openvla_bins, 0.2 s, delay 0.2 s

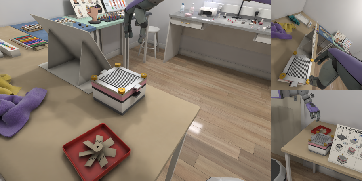R -5 -177 547, -4 81 58, -61 -48 63, 45, tips 15 18 122, 24 78 123, 6 78 123, -8 31 78, -18 32 70. Base. Camera 1216, 5 -81 -58

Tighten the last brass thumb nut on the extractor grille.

done
